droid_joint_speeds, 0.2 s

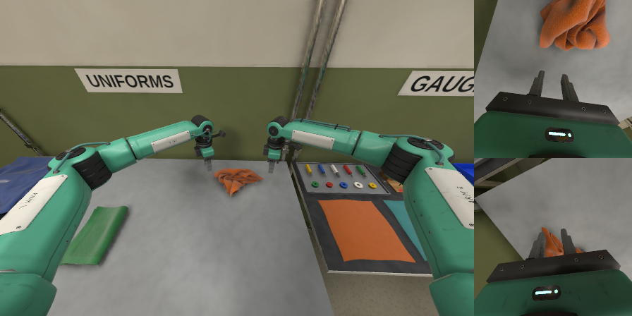R joints 88 30 -96 80 91 -83 -27, 677 -159 929, -2 0 -100, -98 21 2, 33. L joints 82 26 -86 75 -97 90 -15, 692 139 927, -2 1 -100, -90 -44 2, 35. Torso joints 638. Base. Head 0 40. Camera 142 0 1439, 76 0 -65, 0 -100 0

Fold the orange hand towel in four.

[-0.13, -0.40, 0.05, -0.75, 0.00, 0.02, 0.19, 0.70, -0.02, -0.49, -0.03, -0.99, 0.02, -0.05, -0.76, 0.68, 0.000, 0.000, 0.000, 0.00, 0.00, 0.00]
